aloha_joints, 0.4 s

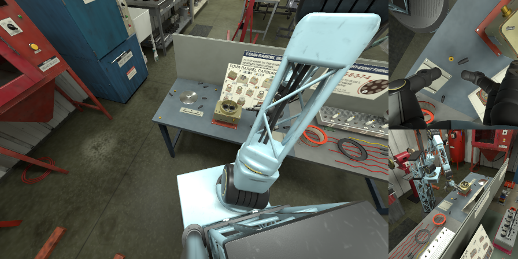R joints 22 17 -28 131 19 35 -72, 390 -333 952, 4 2 -100, 99 14 5, 42, tips 0 -38 162, 30 124 158, 0 27 160, -30 125 157. Torso joints 476. Base. Camera 9 187 1615, 54 -12 -83, -22 -98 0
[0.376, 0.293, -0.492, 2.287, 0.325, 0.607, -1.263, 0.27, 0.000, -0.038, 0.162, 0.030, 0.124, 0.158, 0.000, 0.027, 0.160, -0.030, 0.125, 0.157, 0.476, 0.000, 0.000, 0.000]

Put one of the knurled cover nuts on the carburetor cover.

[0.423, 0.419, -0.452, 2.314, 0.509, 0.464, -1.305, 0.20, 0.000, -0.028, 0.158, 0.030, 0.125, 0.157, 0.000, 0.025, 0.160, -0.030, 0.125, 0.156, 0.477, 0.000, 0.000, 0.000]
